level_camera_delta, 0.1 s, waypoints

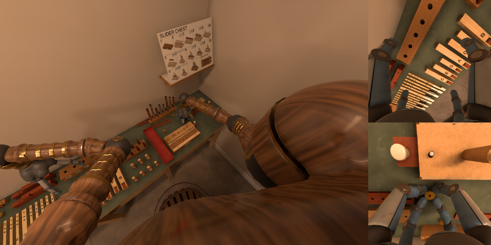R 1 935 651, 0 100 0, -99 0 12, 29, tips 0 -23 179, 23 0 179, 0 25 179, -24 0 179. L -702 736 151, 0 100 0, 91 0 42, 195, tips 0 110 179, 110 0 179, 0 -110 179, -110 0 179. Base. Head -25 56. Camera 1716, 0 83 55, 100 0 0

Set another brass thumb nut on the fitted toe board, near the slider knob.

R500500500500500500480t500507500i493500500m500494500r506500500 L500500500500500500500 B500499500 E501500
